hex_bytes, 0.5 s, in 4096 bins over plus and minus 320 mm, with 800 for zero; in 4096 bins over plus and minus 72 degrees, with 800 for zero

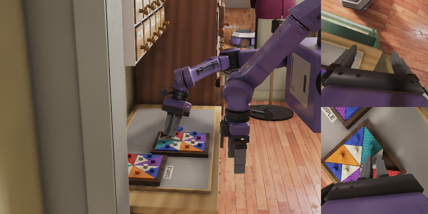R 24 610 1592, -28 89 -36, -80 0 60, 15. L 202 542 1186, 0 100 0, 2 0 -100, 94. Base. Camera 666, -1 31 95, 100 2 0

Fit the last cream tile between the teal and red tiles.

7E97FC825800800800DD9800800800800800800000800800800
